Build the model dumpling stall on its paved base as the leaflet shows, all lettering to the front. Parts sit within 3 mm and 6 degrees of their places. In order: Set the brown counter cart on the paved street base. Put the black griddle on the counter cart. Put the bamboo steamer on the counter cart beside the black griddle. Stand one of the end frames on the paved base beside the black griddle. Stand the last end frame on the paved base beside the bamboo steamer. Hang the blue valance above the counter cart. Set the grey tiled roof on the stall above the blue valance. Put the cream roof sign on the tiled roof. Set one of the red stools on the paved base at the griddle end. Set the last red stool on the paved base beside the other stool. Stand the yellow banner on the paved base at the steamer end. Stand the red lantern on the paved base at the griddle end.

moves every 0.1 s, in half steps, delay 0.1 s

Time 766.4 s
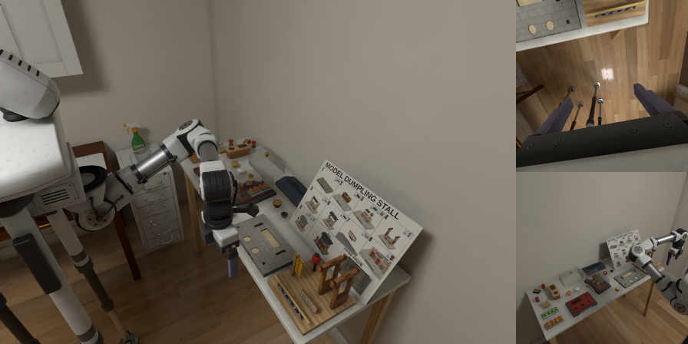C534 R477655380500600500553500415110e448611465

hold
B502502500
B508507500
B516514500
B525521500
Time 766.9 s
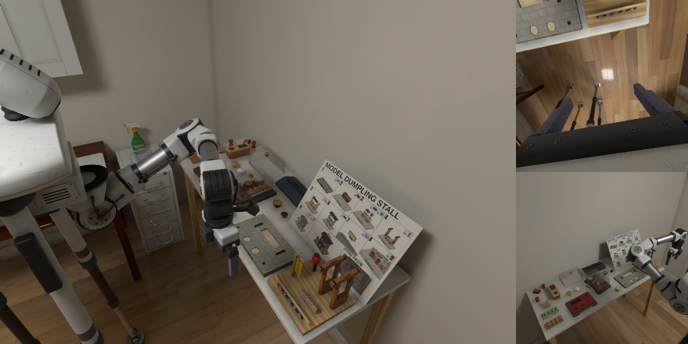C534 R477655382500600500553500415110e449611466

B533527500
B540533500
B545538500
B549541500
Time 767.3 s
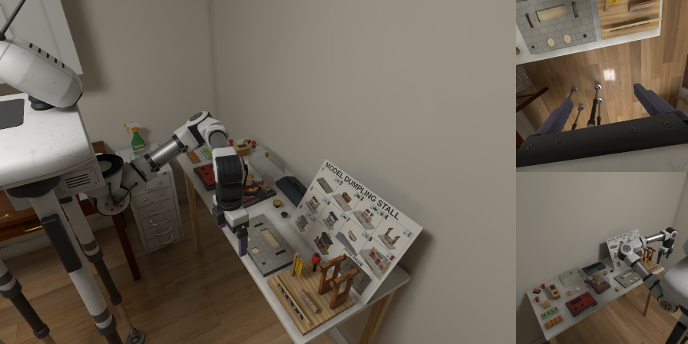C534 R483655399500600500553500415110e454611481

B551543499
B552544499
B552544500
B550542500
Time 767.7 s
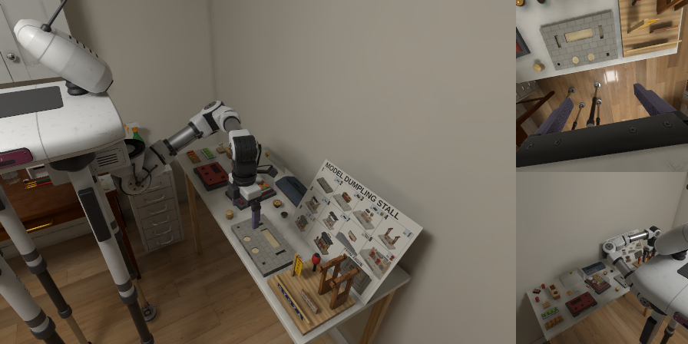C534 R491655425500600500552500415110e462611506

B547539500
B542535500
B536531500
B529525500
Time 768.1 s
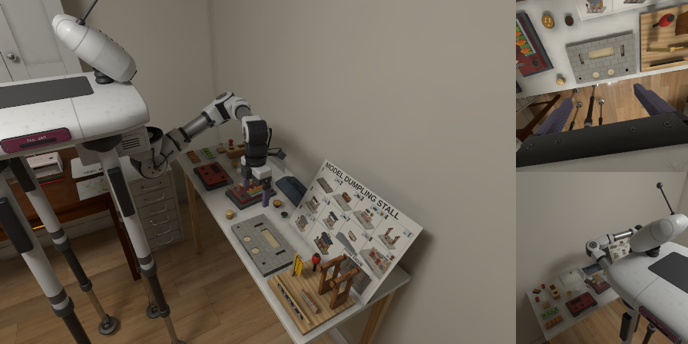C534 R499655448500600500552500415110e470611530

B521518500
B513511500
hold
hold
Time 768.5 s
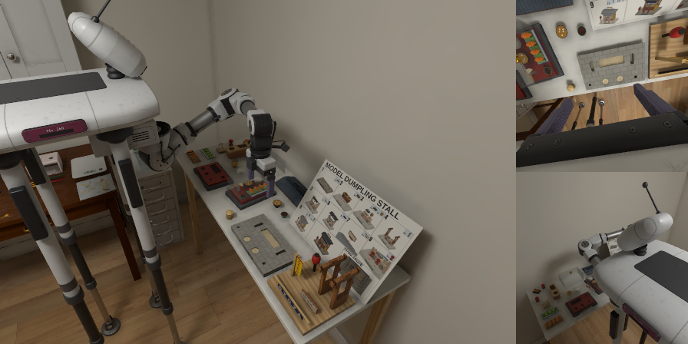C534 R502655457500600500552500415110e473611542

hold
hold
hold
hold
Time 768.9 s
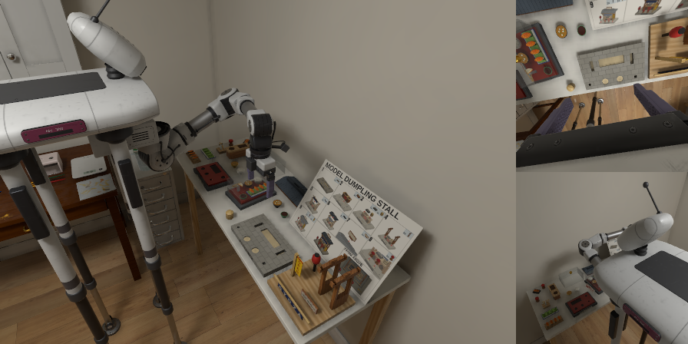C534 R502655457500600500552500415110e473611542

hold
R499492511
R494486526
R489494552
R484510574
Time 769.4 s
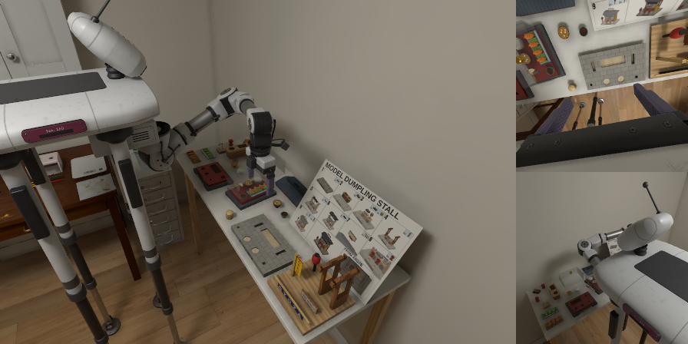C534 R501654459500600500552500415110e472611544

R481522596
R479526606500502500500
R479528611
R479528611
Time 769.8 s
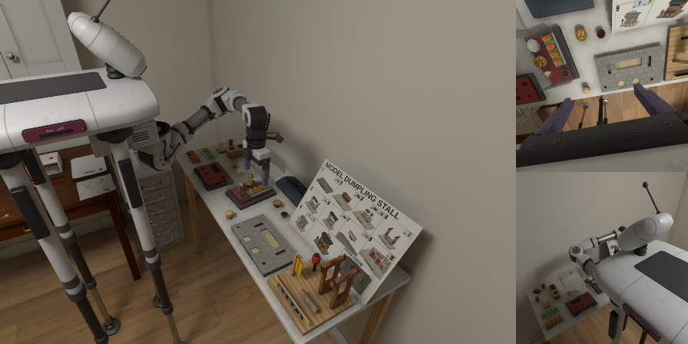C534 R498657477500600500552499415110e461616558

R478528609e408520567
R476526609e395504560
R477526611e395508551
R477528611e400526546
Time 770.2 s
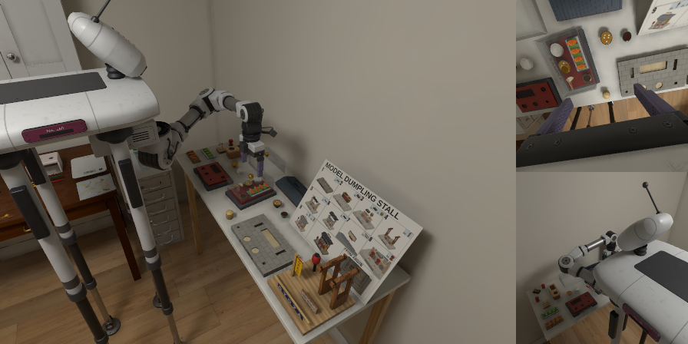C534 R493663499500600500552499414110e443621573

R479528611500502502500e396512537
R478528609e398506528
R478526609e405516522
R478528609
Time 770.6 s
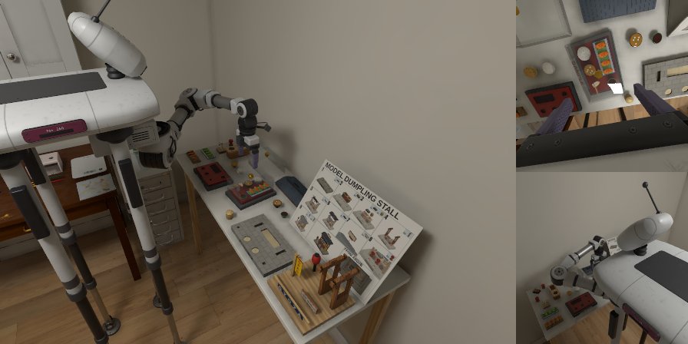C534 R489668521500600499551500414110e422624581

R479528611
R477526611502502500500e417510505
R476526609e419492498
R479526611e429500497
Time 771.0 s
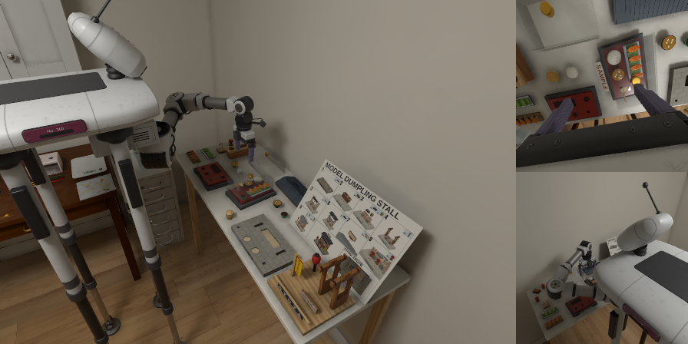C534 R485674543500600499550500414110e405630583

R478528609e442518498
R479528611
R476528609
R478528609500502500500
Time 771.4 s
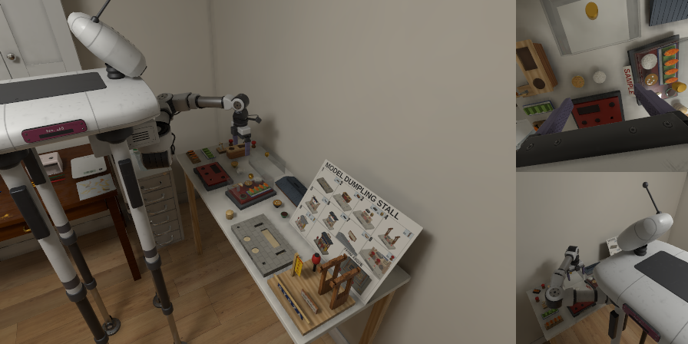C534 R480679565500600500550500413110e392632583

R478528609
R478528609
R478526607
R480526600
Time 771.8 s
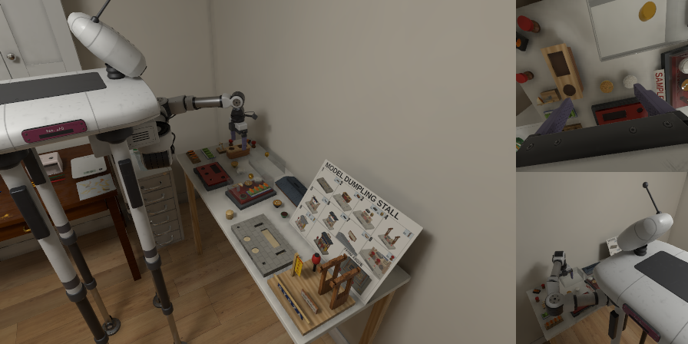C534 R476685587500600499549499413110e386637582

R483524587
R487524569
R492522543
R497522521
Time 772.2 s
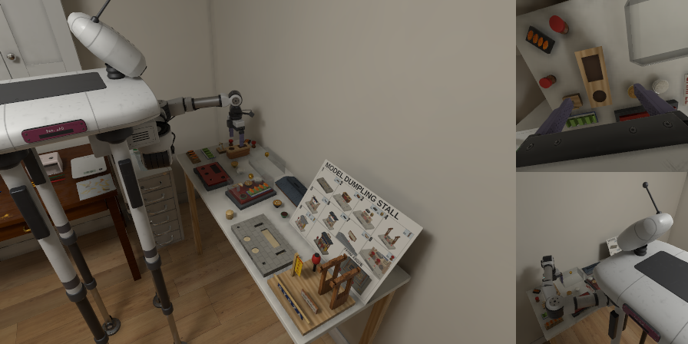C534 R472690605500600499549499413110e385639582

R500516506
hold
hold
hold
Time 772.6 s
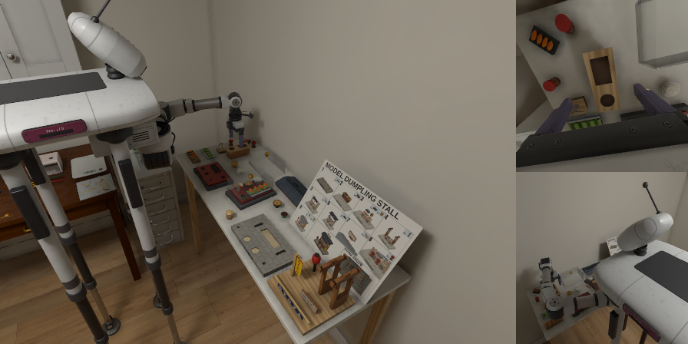C534 R472693608500600500549500413110e385641583

hold
R508514498500504500500
R514530498
R514546498500504502500
R508550498502502501500
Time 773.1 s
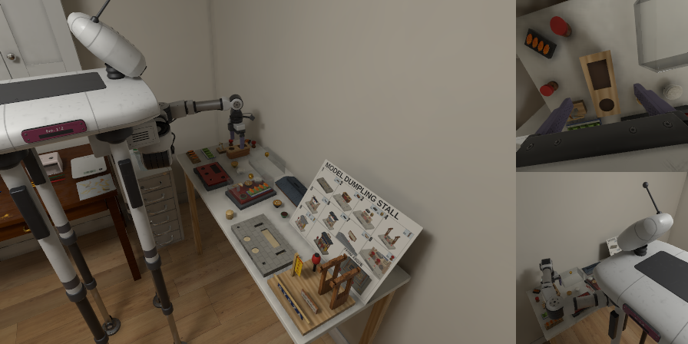C534 R474697608500600500547500412110e386642583

R504544499502502500500
R502532500
R500518500
hold
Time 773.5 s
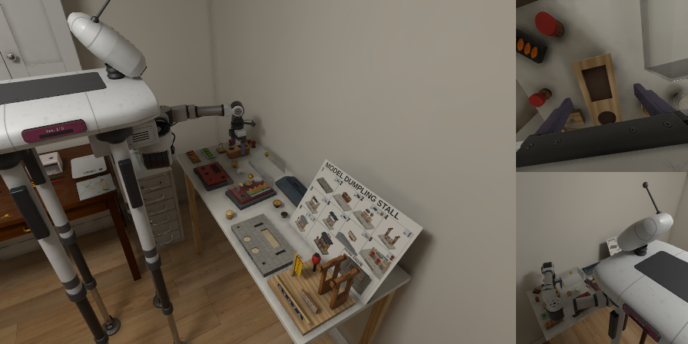C534 R474705608500600501546501411110e387646583

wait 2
R500500500500500500460
R500500500500500500460
R500500500500500500460
hold
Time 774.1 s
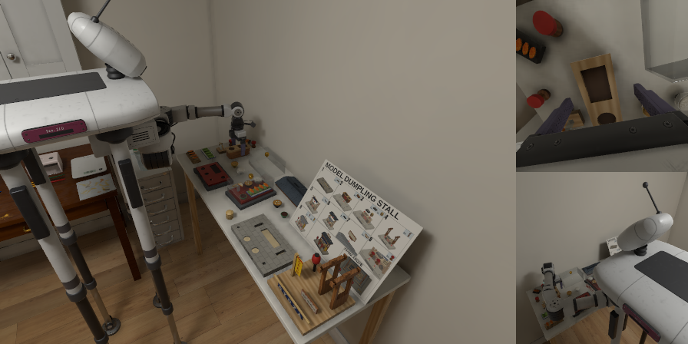C534 R474705607500600501546501411106e387647583

R500500500500500500460
R500500500500500500460
R500500500500500500460
R500500500500500500460
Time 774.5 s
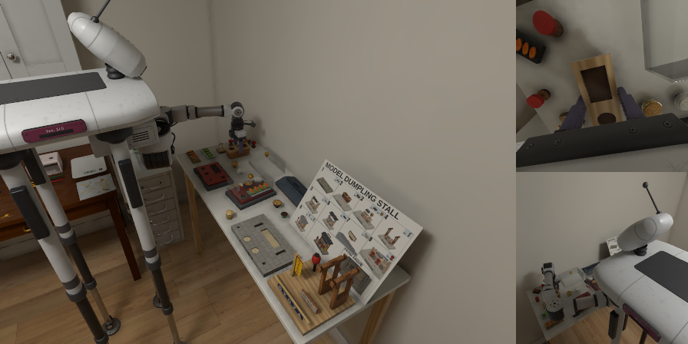C534 R474705607500600501546501411054e387647583

R500500500500500500490
R500500500500500500490
R500494500500500500490
R500482500
R500466500
R500452500
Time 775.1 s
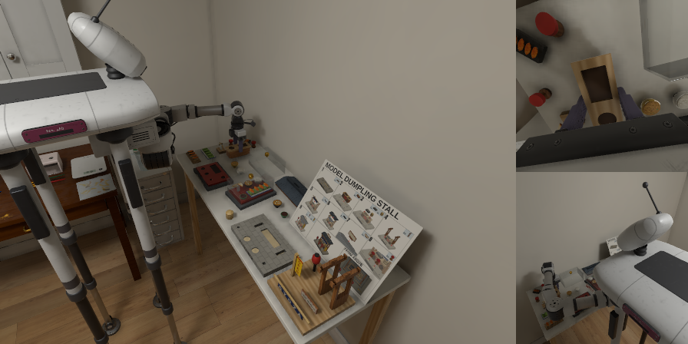C534 R474703607500600501546501411054e387646583

R501436496500498500500
R502418485500496500500
R511414462500488500500
R518424432500480500500
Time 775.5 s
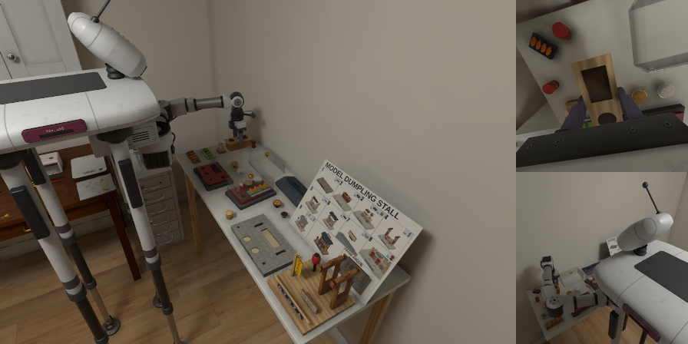C534 R475689605500600501548501412054e387640583

R524440409498474500500
R526450399498472500500
R527454396498470500500
R527460394500468500500
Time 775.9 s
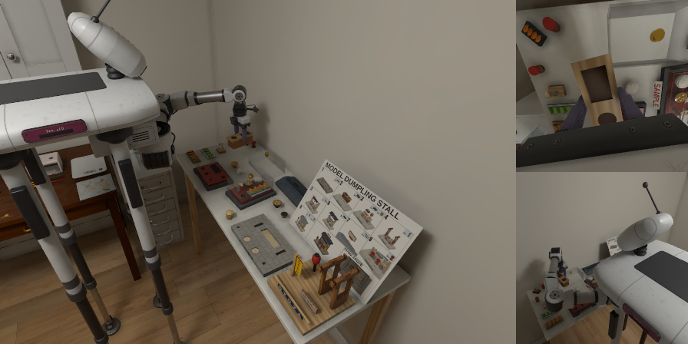C534 R479677587500600501563501423054e389632582

R527466394500468500500
R528472392500468500500
R528478390498468500500
R527484388498468500500
